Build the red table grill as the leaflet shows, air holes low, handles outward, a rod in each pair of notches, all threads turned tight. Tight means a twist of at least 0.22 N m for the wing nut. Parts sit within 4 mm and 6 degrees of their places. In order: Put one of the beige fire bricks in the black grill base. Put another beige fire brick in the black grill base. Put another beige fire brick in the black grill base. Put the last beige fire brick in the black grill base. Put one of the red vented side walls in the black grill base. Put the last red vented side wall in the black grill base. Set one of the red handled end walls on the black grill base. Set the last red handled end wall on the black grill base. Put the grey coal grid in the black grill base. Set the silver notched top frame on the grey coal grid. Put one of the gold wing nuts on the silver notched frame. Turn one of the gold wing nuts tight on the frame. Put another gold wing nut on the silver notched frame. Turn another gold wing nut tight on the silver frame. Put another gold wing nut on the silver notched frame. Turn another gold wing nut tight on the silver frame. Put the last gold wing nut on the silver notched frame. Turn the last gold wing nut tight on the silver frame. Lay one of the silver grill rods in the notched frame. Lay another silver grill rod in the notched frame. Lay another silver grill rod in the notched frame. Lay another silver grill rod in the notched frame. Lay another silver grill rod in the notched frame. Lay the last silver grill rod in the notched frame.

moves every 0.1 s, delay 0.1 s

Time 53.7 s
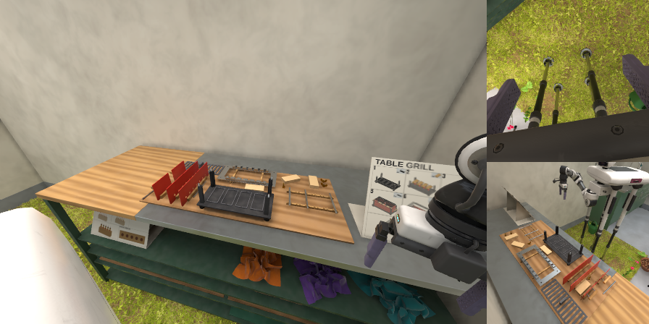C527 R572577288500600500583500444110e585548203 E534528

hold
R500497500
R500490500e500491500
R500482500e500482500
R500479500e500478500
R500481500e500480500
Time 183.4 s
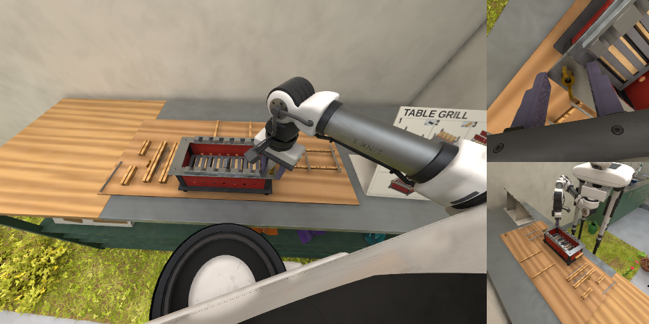C552 R521600316499600500421499561040e581542247 E484553

Re508524511
R502498499
R504493497e499497493
R509492500500497499500
R517496508500491500500
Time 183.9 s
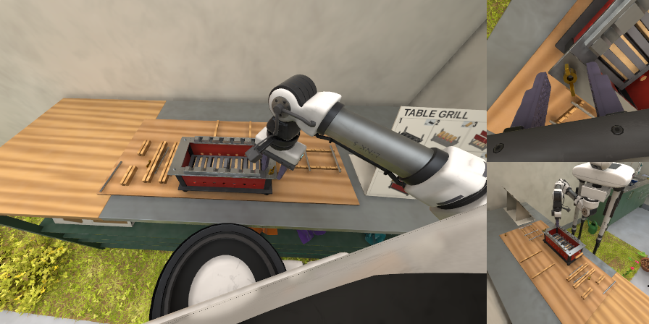C552 R522598315499600500421499561040e583549249 E484553

R521500509500488500500
R520501500500487500500
R515500489500487500500
R508500481500487500500
R498500479500487499500
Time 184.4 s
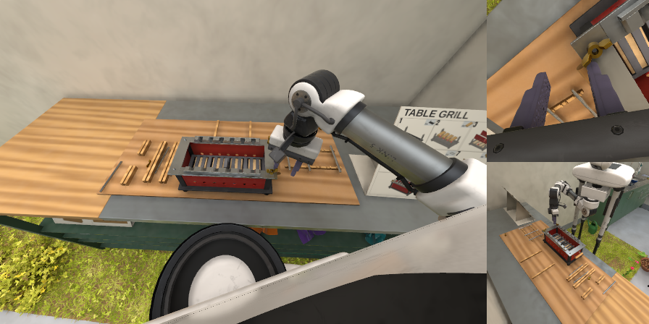C552 R531597316498600500410499543040e585554244 E484553

R488500482500486499500
R483500490500486500500e499498505
R481500502500487500500e498486512
R484500513499487500500e497482521
R489500522499487501500e499491528
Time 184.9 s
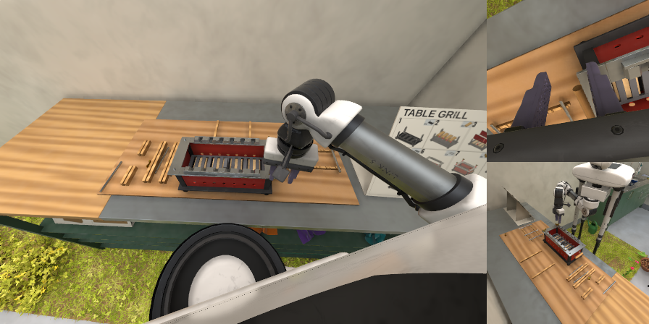C552 R526597310500600500402500520039e584554243 E484553

R498500527500487501500
R507500527501487501500
R514500519501487500500
R519501508501487500500e502507494
R519500496501487500500e500499480
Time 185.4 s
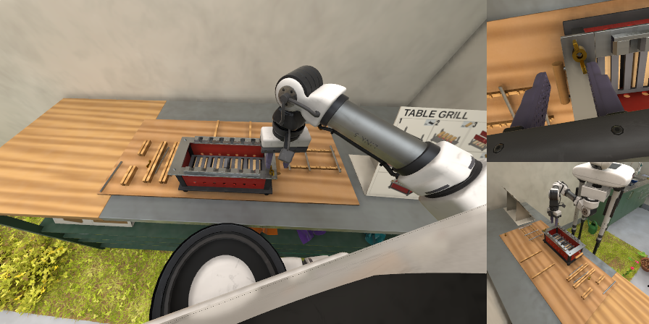C552 R526597321499600499400499494041e584554254 E484553

R515500485501487500500e498497474
R506500480500487500500
R497500479500487500500
R489500485500487500500
R481499494500487500500
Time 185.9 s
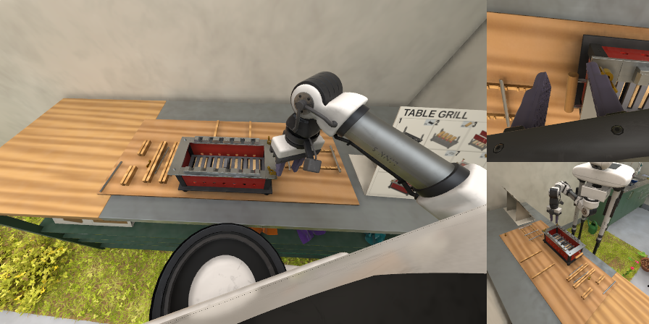C552 R531597315499600500405499470040e585555243 E484553

R478500506499487500500
R480500517499487500500
R486500524500487500500
R494500526501487500500
R505500521500487500500e499501515
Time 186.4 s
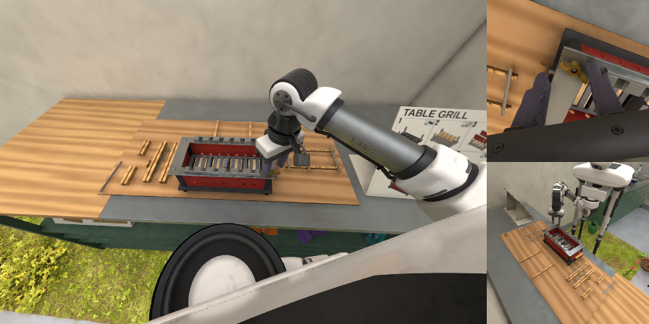C552 R522597319499600500415499447040e584555256 E484553

R515501513500487500500e499494497
R520500503501487500500e501496483
R520500492501487500500
R515500484500487500500e503506476
R506500480500487500500e499495475
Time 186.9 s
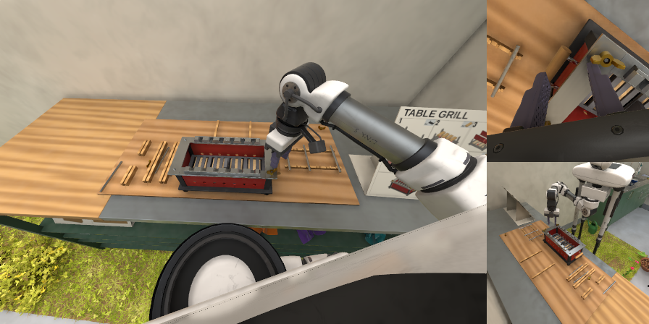C552 R529597324499600500431499428040e585555254 E484553

R494500482500487500500e497490484
R484500487500487500500
R477499496500486500500
R474499507499486500500
R477500515499487500500
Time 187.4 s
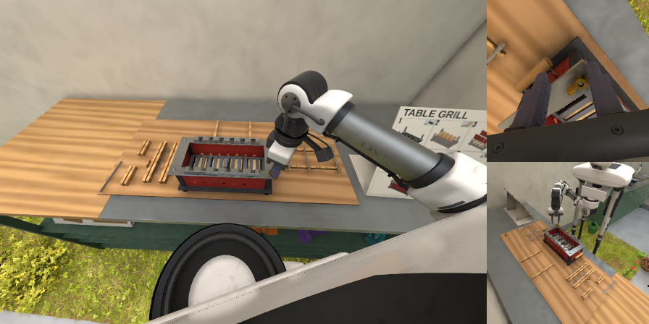C552 R525597317499600501451500413039e584553250 E484553

R484500521500488500500
R497500521501487501500
R509501517500487501500
R517501509500487500500
R522500500501487500500e503507485
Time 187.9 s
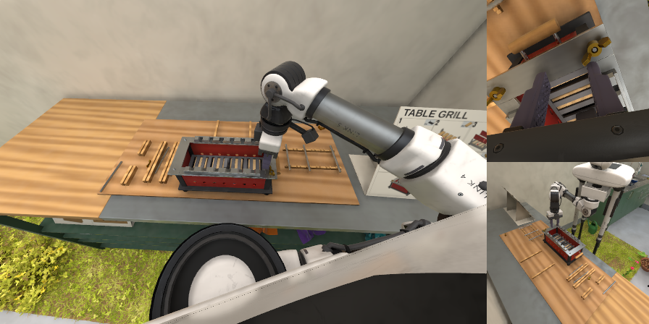C552 R520597326499600499474499403041e583554263 E484553

R520500491501487500500e502498475
R513500484500487499500e501494475
R501500482500487499500e501498483
R489500482500487500500
R479499487500487500500
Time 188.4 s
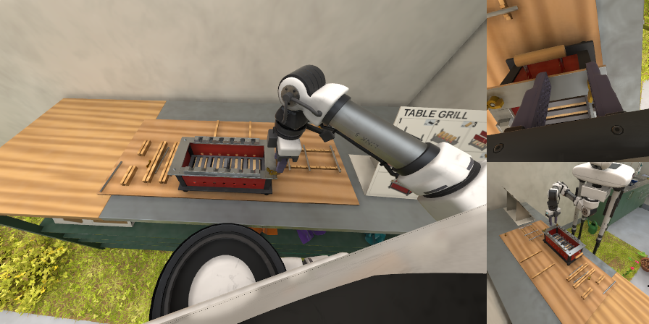C552 R527597321499600500499500400039e585555253 E484553

R474499495500487500500
R482500498499490500500
R502501494499495500500
R512500493
R508499496
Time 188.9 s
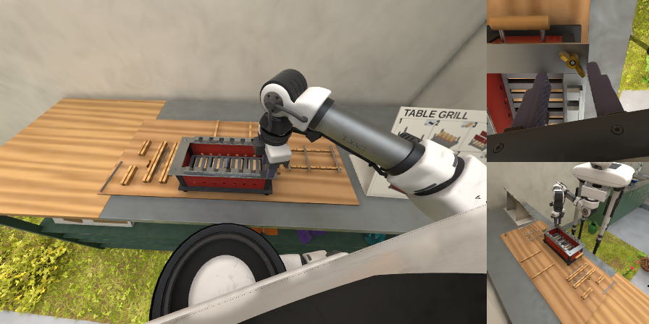C553 R519597317499600500518500402040e585555256 E484553

hold
hold
hold
R501506500
R501512501500500500460
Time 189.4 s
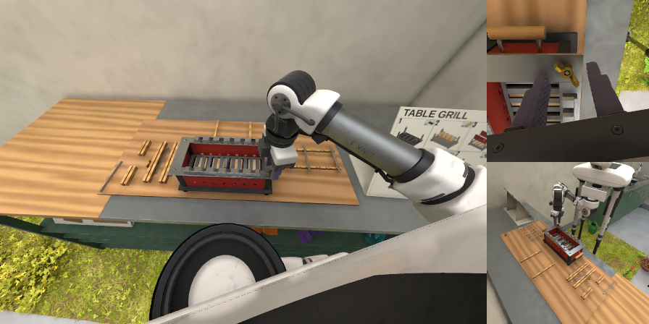C552 R521597316499600500518500402040e585556254 E484553

R500509501
hold
hold
hold
hold
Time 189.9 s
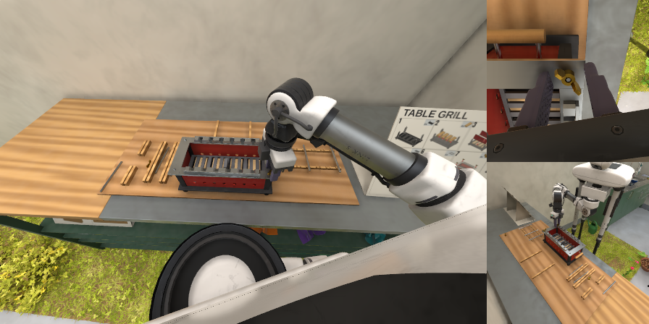C552 R521600316499600500518500402028e585558254 E484553

hold
hold
R500500500500502500500
R500500500500514500500
R501500500500528500500
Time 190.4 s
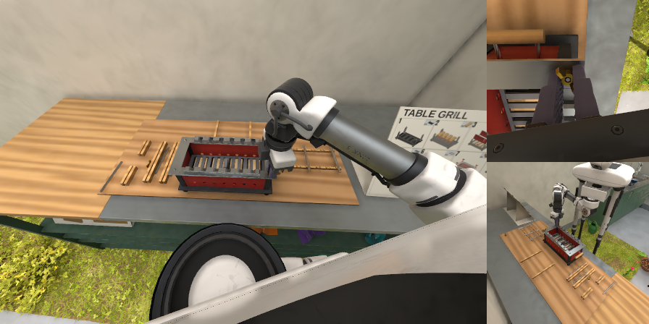C552 R521600316499600500514500401012e585558254 E484553

R501500500500539500500
R501500500500545500500e493474488
R501500500500547500500
R501500500500548500500e492477491
R501500500500548500500e496490496
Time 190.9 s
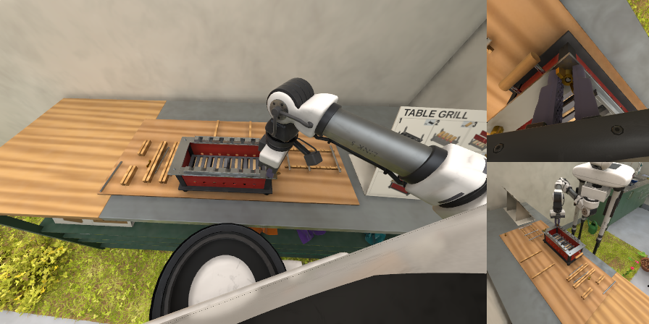C552 R521600316499600500441499420012e583547249 E484553

R501500500500548500500e497494498
R501500500500549500500e498498500
R501500500500547500500e500502501
R501500500500537500500e501505503
R501500500500526500500
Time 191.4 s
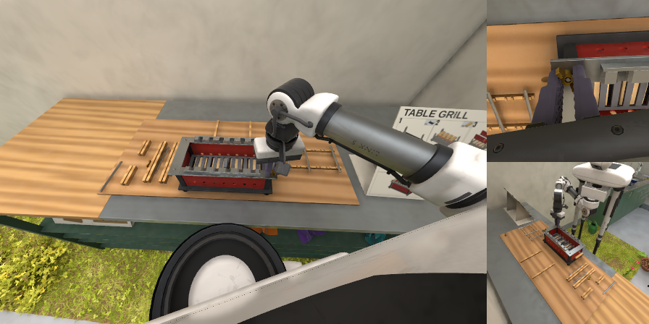C552 R521600316499600500400499493012e582544248 E484553

R501500500500515500500
hold
hold
R501500500500502500518
hold
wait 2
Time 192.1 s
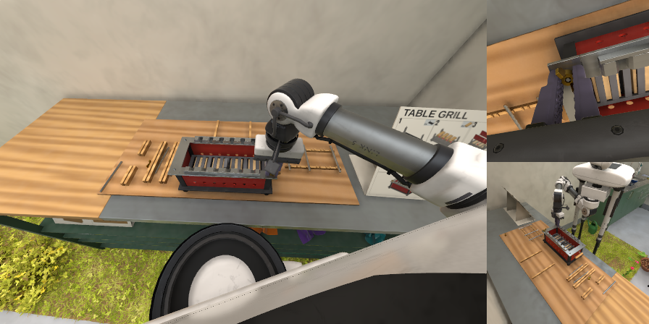C552 R521600316499600500401499511013e581544248 E484553

hold
hold
R500498500
R500491500
R501483502500499500510
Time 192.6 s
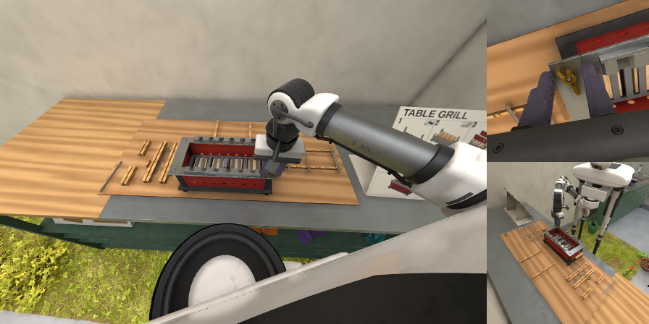C552 R522600316499600500401499512031e581543248 E484553

R509478510500495499500
R519479521500490499500
R529491533500484500500
R535504542500480500500
R538511545500479499500
